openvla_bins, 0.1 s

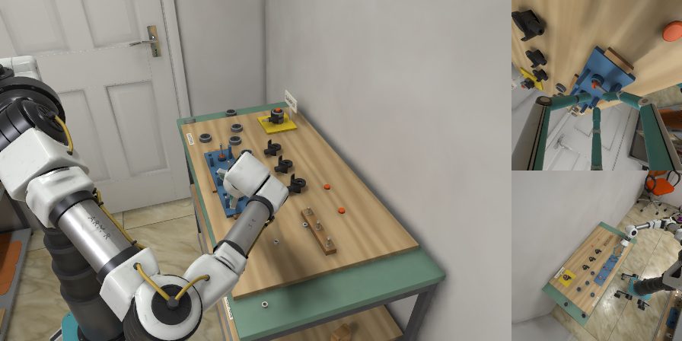R -65 52 1101, -16 16 98, -92 33 -20, 24, tips 0 -19 200, 16 9 200, -16 9 200. Base. Camera 782, -3 -81 -59

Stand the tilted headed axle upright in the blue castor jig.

128 130 129 128 128 128 35 128 128 128 128 128 128 128 128 128 128 128 128
